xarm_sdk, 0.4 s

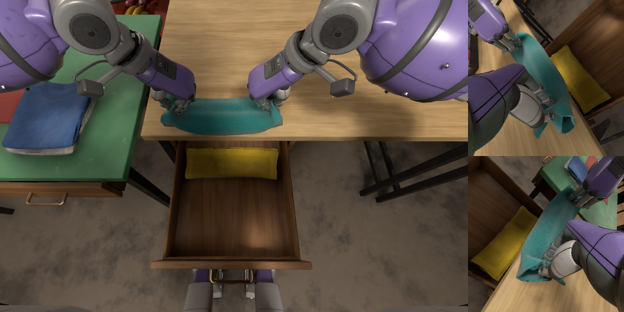R 440 -83 907, 18 -24 -95, 3 97 -24, 0, tips 14 38 125, 18 53 126, 3 51 126, -13 47 122. L 437 133 907, 17 25 -95, -6 97 24, 2, tips 15 -35 124, 23 -53 126, 3 -51 125, -12 -47 122. Base. Head 0 66. Camera 148 0 1285, 41 0 -91, 0 -100 0
right.set_servo_cartesian([440.2, -83.4, 907.2, -166.0, 10.7, -179.2])
right.set_gripper_position(0)
right.move_thumb(13.5, 37.7, 125.2)
right.move_index(17.7, 53.3, 126.1)
right.move_middle(3.2, 50.6, 126.3)
right.move_ring(-12.6, 47.1, 121.9)
left.set_servo_cartesian([437.1, 133.3, 907.2, 165.8, 10.2, -179.3])
left.set_gripper_position(19)
left.move_thumb(14.9, -35.0, 123.9)
left.move_index(23.2, -53.0, 126.3)
left.move_middle(3.0, -51.3, 125.1)
left.move_ring(-12.4, -47.4, 122.0)
base.move(0.0, 0.0, 0.0)
head.move(0.1, 65.9)

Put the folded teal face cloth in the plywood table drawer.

right.set_servo_cartesian([390.2, -90.2, 901.7, -163.2, 10.0, -179.7])
right.move_thumb(17.7, 63.7, 114.6)
right.move_index(19.3, 37.3, 119.7)
right.move_middle(4.5, 42.6, 122.3)
right.move_ring(-12.6, 47.8, 121.9)
left.set_servo_cartesian([387.3, 125.7, 901.1, 163.6, 9.6, -179.7])
left.set_gripper_position(0)
left.move_thumb(16.9, -56.1, 115.8)
left.move_index(19.7, -37.8, 120.0)
left.move_middle(4.1, -44.9, 121.8)
left.move_ring(-12.4, -47.3, 121.9)
base.move(-0.1, 0.0, 0.0)
